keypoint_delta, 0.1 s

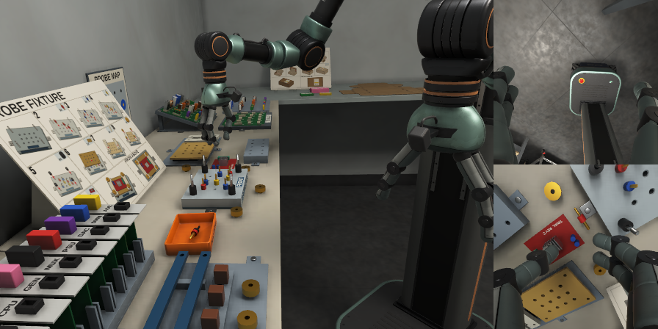R -86 247 892, 0 100 0, -60 0 -80, 38, tips 0 -28 145, 12 27 147, -12 27 147. L 249 234 425, 0 100 0, -61 0 79, 126, tips 0 75 145, 12 -74 147, -12 -74 147. Base. Camera 348, -2 35 94, 100 5 0

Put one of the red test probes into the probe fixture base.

R499505525522500482480501518t500500500i500501499m500500499 L500500500500500500500500500 B500500500
